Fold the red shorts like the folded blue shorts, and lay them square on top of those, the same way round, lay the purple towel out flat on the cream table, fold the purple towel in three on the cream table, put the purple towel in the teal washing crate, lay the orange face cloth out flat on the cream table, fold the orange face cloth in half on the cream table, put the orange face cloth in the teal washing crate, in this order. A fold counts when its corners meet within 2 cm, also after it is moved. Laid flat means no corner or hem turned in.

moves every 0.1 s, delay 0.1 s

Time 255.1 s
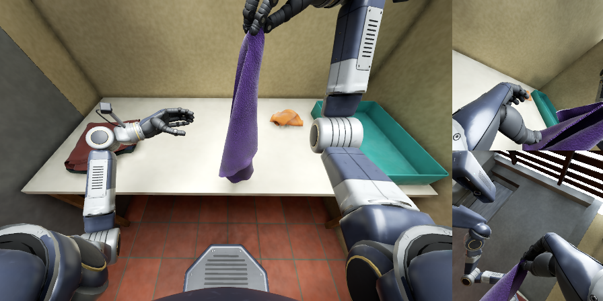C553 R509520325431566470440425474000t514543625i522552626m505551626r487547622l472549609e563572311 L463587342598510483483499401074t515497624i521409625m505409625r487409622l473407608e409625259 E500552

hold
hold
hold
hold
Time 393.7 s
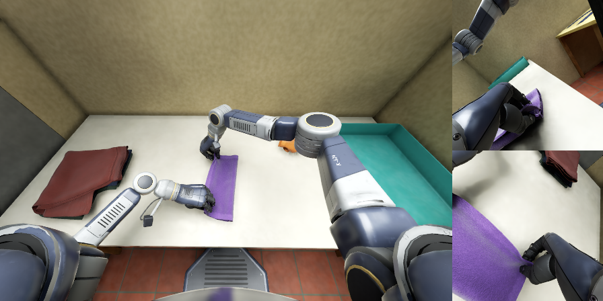C553 R485647351535593499407535505003t516534624i522553625m508552626r487547622l473549610e554572313 L480647293541591495409541509004t514465624i522446626m500446628r487454622l473451609e391615239 E500552

R508489498 L508490499
R508489499e506492500 L508490498e498498508
R508490499e505491501 L508490498
R506492499 L507491499t507458479m505518491
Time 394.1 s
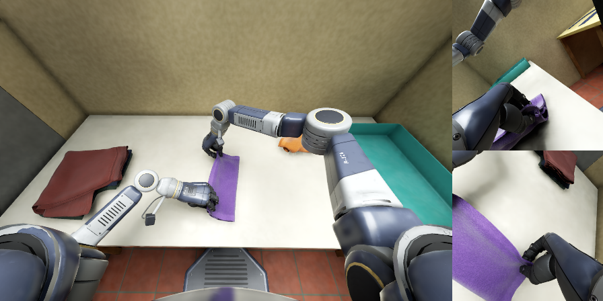C553 R488642351536593499407536505003t516534624i522553625m508552626r487547622l473549610e557568313 L483642292541591495409541509004t514465624i522446626m500446628r487454622l473451609e390615242 E500552

R505492499 L506493499
R505493499 L506494499
R504495499 L505495499
R503496499 L503497499
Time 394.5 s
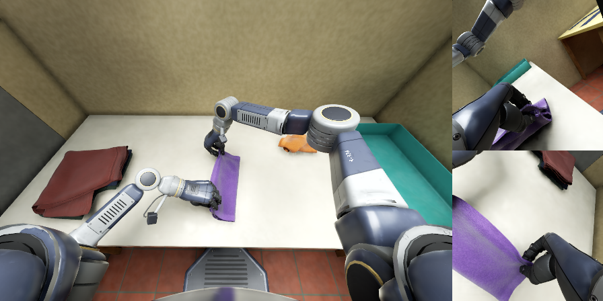C553 R490639351535593499407535505003t516534624i522553625m508552626r487547622l473549610e560567312 L485640292541591495409541509005t514465625i522446627m503445628r487454622l473451609e390615244 E500552

L502498499
R502499499
hold
hold
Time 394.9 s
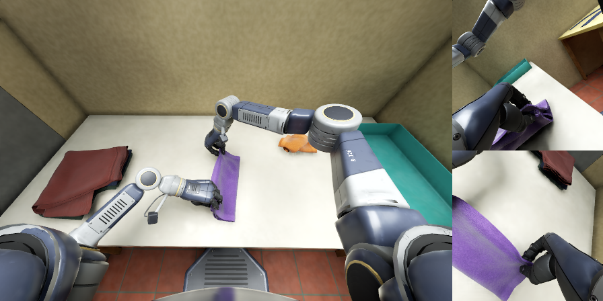C553 R490639351536593498407536505003t516534624i522553625m508552626r487547622l473549610e560566312 L486639292541591496409541509005t514465625i522446627m503445628r487454622l473451609e390615244 E500552

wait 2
R502498499 L502499498
R503497499 L504497499
R505495499 L507495499500499501500
R507493499500500501500 L508494499
R509491499 L509493499500499501500
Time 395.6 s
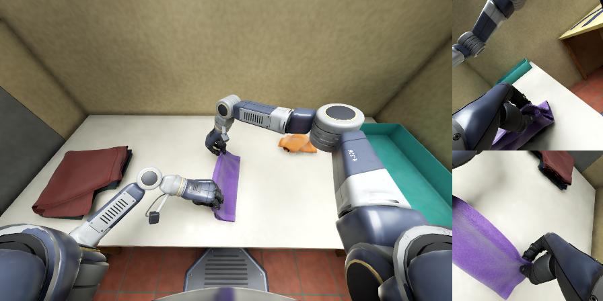C553 R492638351535594498407535505003t516534624i522553625m508552626r487547622l473549610e562566312 L488638292540591496409540508005t514465625i522446627m503445628r487454622l473451609e391615246 E500552

R510490499500499501500 L511491499500499501500
R510489499500499501500 L513488499500499501500
R511487499500500501500 L513487499500498502500
R511486499500500501500 L513487499
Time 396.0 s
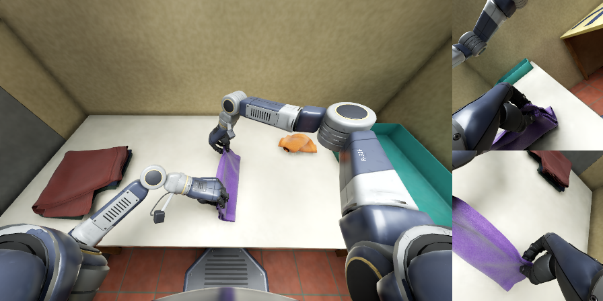C553 R496633351534594499406534504003t516534624i522553625m508552626r487547622l473549610e567564311 L492633292539592496408539507005t514465625i522446627m503445628r487454622l473451609e392615252 E500552

R510485499500499501500 L512486499501499501500
R509485499500499501500e509491498 L511485499501498501500
R508485499500500501500 L510485498500498502500
R507484498500500501500 L510485498
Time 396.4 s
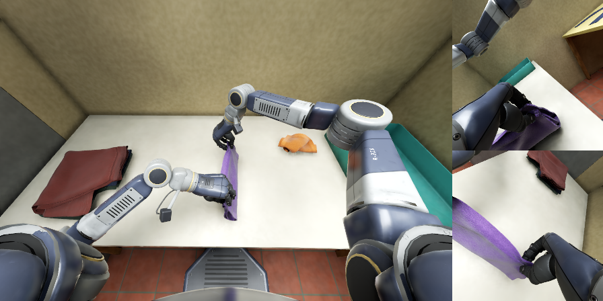C553 R500627351532595499405532503003t516534624i522553625m508552626r487547622l473549610e572560309 L497627292537593498407537505005t514465625i522446626m503445628r487454622l473451609e394615260 E500552

R507484499499499502500 L510484499500499501500
R507484499 L509483499500498502500
R507484499500500501500 L508483499
R505485499 L507485499500499501500t506458478
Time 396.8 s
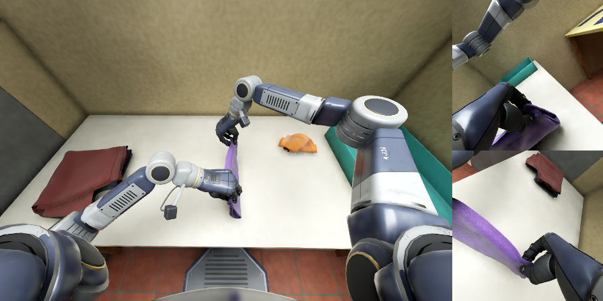C553 R503619350529596499404529503003t516534624i522553625m508552626r487547622l473549610e575558308 L502619292534594498406534503005t514465625i522446626m503445628r487454622l473451609e396612269 E500552

R504486499500499501500e502492499 L505487499
R503488499 L504488498501499501500
R502490499 L503490498
R501493498 L503492499500499500500
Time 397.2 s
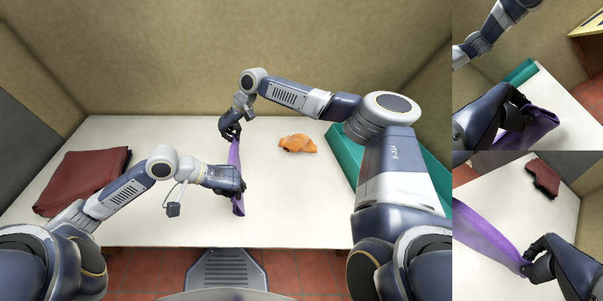C553 R504615350529596499404529502003t516534624i522553625m508552626r487547622l473549610e576555307 L503615292533594499406533502005t514465625i522446626m503445628r487454622l473451609e397610275 E500552

R501495499 L502495499
R501497499500500501500
L500499499
R500499499 L500499499500500501500
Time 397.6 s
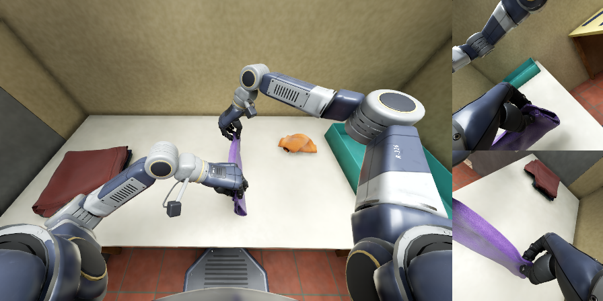C553 R505613350528596499404528502003t516534624i522553625m508552626r487547622l473549610e577555307 L504613292533594499406533502005t514465625i522446626m503445628r487454622l473451609e397609276 E500552

hold
hold
hold
hold
R500497499 L500498499
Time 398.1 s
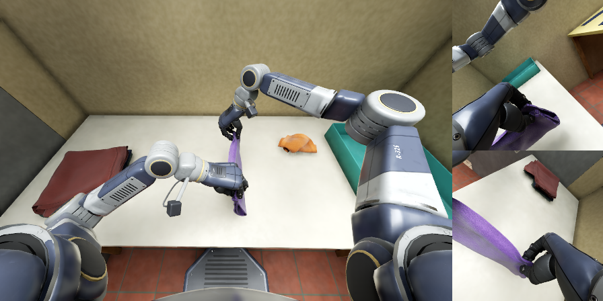C553 R504613350528596499404528502003t516534624i522553625m508552626r487547622l473549610e577555307 L504613292533595499405533502005t514465625i522446626m503445628r487454622l473451609e397609276 E500552

R500491499e499491500 L500491499e499490501
R500483499e499483500 L500483499e499481500
R501476498e499478500 L500477498e499477501
R501473498e499478500 L501474498e500476504
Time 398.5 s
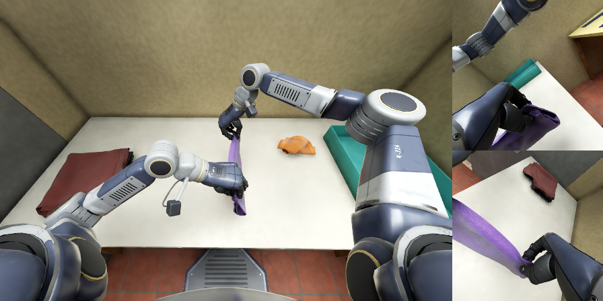C553 R504612350528596499404528502003t516534624i522553625m508552626r487547622l473549610e577555307 L504612292533595499406533502005t514465625i522446626m503445628r487454622l473451609e397608277 E500552

R500475499e498479501 L501475499e500477504
R500479499e498480501 L500479500e500479501
R500481499e499481501 L500481499e500481499
R500485499e499483501 L500485499e500483496
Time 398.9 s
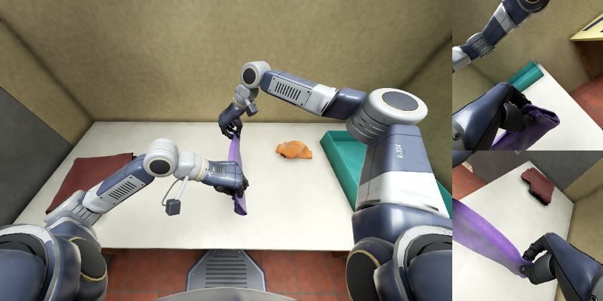C553 R504611350528596499404528502003t516534624i522553625m508552626r487547622l473549610e577554307 L504611292533595499405533502005t514465625i522446626m503445628r487454622l473451609e397608278 E500552

R500493499e499490501 L500493499e499490496
Re498498501
hold
hold
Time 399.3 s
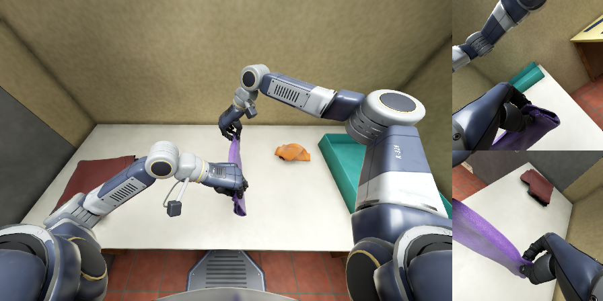C553 R504613350528596499404528502003t516534624i522553625m508552626r487547622l473549610e577555307 L504613292533595499405533502005t514465625i522446626m503445628r487454622l473451609e397608277 E500552

hold
hold
L500499498
B500496500
B500488500
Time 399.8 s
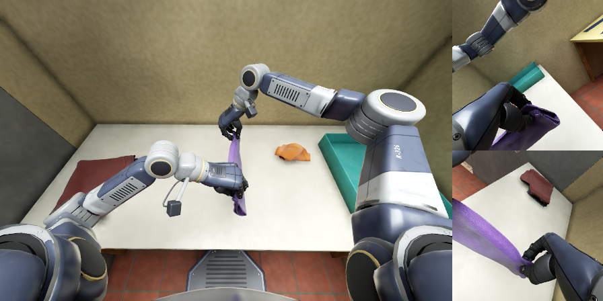C553 R504613350528596499404528502003t516534624i522553625m508552626r487547622l473549610e577555307 L504613292533595499405533502005t514465625i522446626m503445628r487454622l473451609e398608277 E500552

B500477500
B501467500
B501457499
B500450499
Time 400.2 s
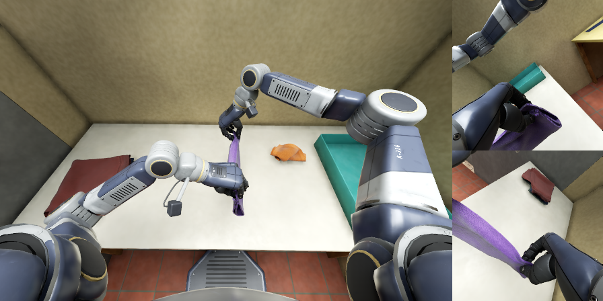C553 R505613351528596499404528502003t516534624i522553625m508552626r487547622l473549610e582555307 L505613292533594499406533502005t514465625i522446626m503445628r487454622l473451609e402608277 E500552

B500444500
B501440500
B501437500
B500437500
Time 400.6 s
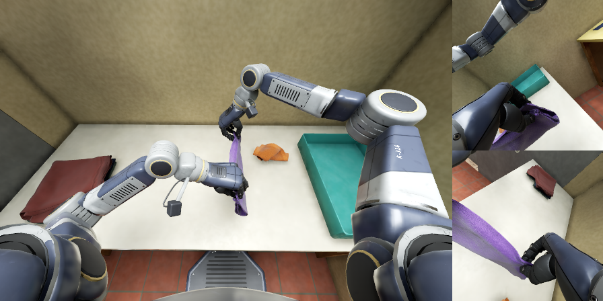C553 R504613350528596499404528502003t516534624i522553625m508552626r487547622l473549610e577555307 L504613292533594499406533502005t514465625i522446626m503445628r487454622l473451609e397608277 E500552

B500438499
R501499498 B501441499
B501446500
B500453500
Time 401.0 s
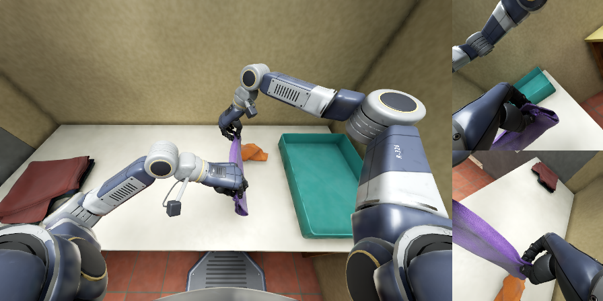C553 R504613350527596499404527502003t516534624i522553625m508552626r487547622l473549610e579555307 L503613292532595499405532502005t514465625i522446626m503445628r487454622l473451609e399608277 E500552

B500461500
B500470500
B500480500
B500490499
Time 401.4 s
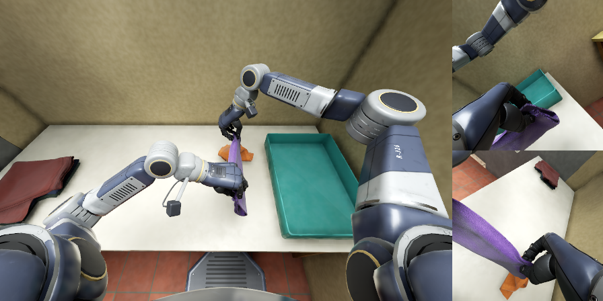C553 R504613350527596499404527502003t516534624i522553625m508552626r487547622l473549610e576555307 L503613292532595499405532502005t514465625i522446626m503445628r487454622l473451609e396608276 E500552

hold
hold
hold
hold
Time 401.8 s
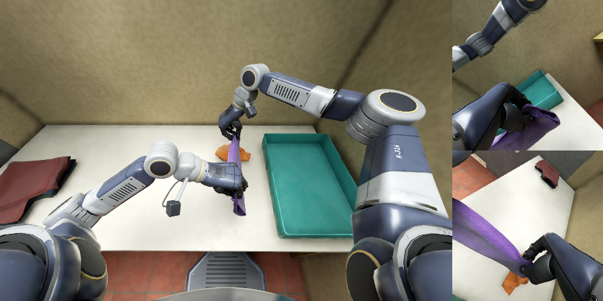C553 R505613350528596499404528502003t516534624i522553625m508552626r487547622l473549610e578555307 L504613292533594499406533502005t514465625i522446626m503445628r487454622l473451609e398608277 E500552

hold
hold
hold
hold
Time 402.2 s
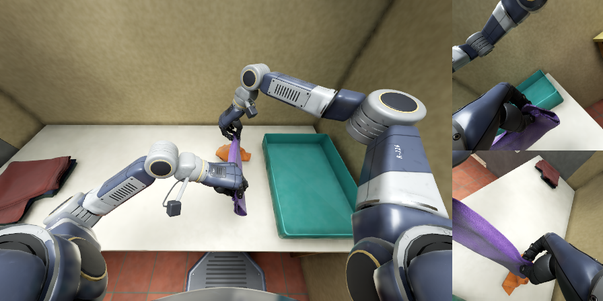C553 R504613350528596499404528502003t516534624i522553625m508552626r487547622l473549610e577555307 L504613292532595499405533502005t514465625i522446626m503445628r487454622l473451609e397608277 E500552

hold
hold
hold
hold
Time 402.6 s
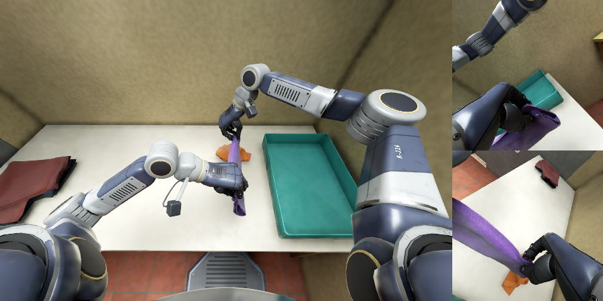C553 R504613350528596499404528502003t516534624i522553625m508552626r487547622l473549610e577555307 L504613292533595499405533502005t514465625i522446626m503445628r487454622l473451609e397608277 E500552

hold
R504499499 L504499499
R508499499 L507499499
R512499499 L511500499
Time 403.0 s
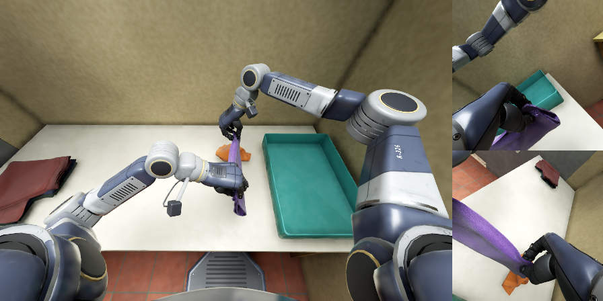C553 R506613350528596499404528502003t516534624i522553625m508552626r487547622l473549610e578555307 L505612292533595499405533502005t514465625i522446626m503445628r487454622l473451609e398608278 E500552

R515499499 L515499500
R519499499 L520499500
R523499500 L523499500
R526499500e515499492 L526499499
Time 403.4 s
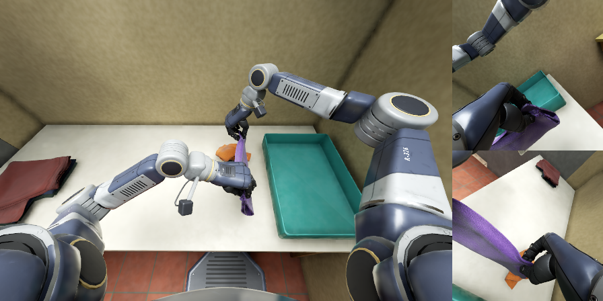C553 R513612350528596499404528502003t516534624i522553625m508552626r487547622l473549610e584556304 L512612292532595499405532502005t514465625i522446626m503445628r487454622l473451609e404607285 E500552

R529499500e517499490 L529499499
R531499500e516499490 L531499500
R530499499 L531499500
R530498499500500499500 L530498500
